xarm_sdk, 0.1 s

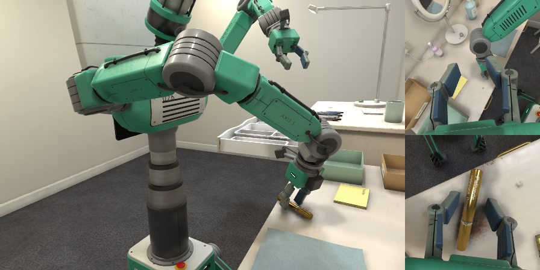R 509 -40 16, -31 19 -93, 51 86 0, 39. L 481 48 385, 54 -58 -61, -74 -67 -2, 40. Base. Camera 700 -732 387, -55 80 -24, 83 56 -4
right.set_servo_cartesian([509.1, -40.1, 16.4, 179.7, -21.5, 149.6])
right.set_gripper_position(288)
left.set_servo_cartesian([481.0, 47.7, 384.8, -178.5, -52.4, -48.8])
left.set_gripper_position(293)
base.move(0.0, 0.0, 0.0)

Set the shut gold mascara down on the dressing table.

right.set_servo_cartesian([510.6, -40.4, 41.8, 179.7, -21.5, 149.6])
left.set_servo_cartesian([480.9, 47.8, 384.8, -178.4, -52.3, -48.9])
base.move(0.0, -0.1, 0.0)
